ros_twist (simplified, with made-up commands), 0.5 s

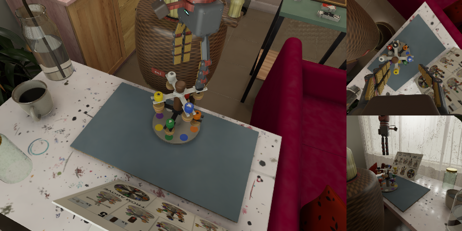R 382 195 308, 0 0 -100, 62 78 0, 88. Camera 783 330 680, -55 -23 -80, -45 89 5

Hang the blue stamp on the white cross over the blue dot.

twist: {linear: {x: 0.000, y: -0.001, z: 0.001}, angular: {x: 0.00, y: 0.00, z: 0.00}}
gripper: {position: 0.100}
